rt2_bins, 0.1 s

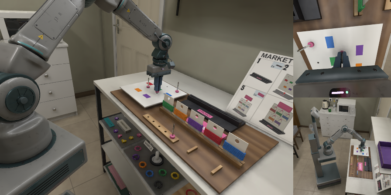R 613 -131 58, 0 1 -100, -91 41 0, 4. Base. Camera -79 -477 409, 76 45 -47, 53 -85 5

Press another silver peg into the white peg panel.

0 128 128 125 128 128 128 255 128 128 128
